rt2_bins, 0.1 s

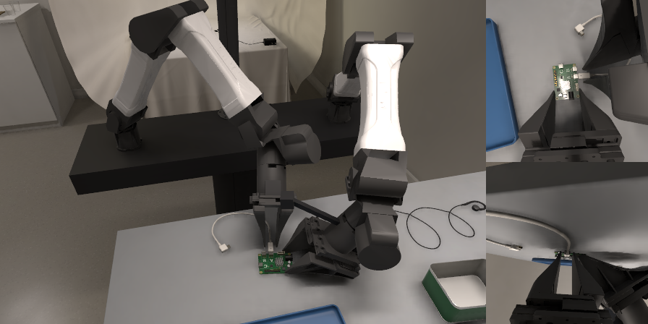R 422 -5 815, 72 -17 -67, 23 97 -1, 21. L 470 19 815, -12 -49 -87, -98 20 2, 44. Camera 818 -128 1331, -78 14 -60, 20 98 -2

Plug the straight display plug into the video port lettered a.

0 127 127 127 127 130 127 175 122 130 129 127 135 126 21
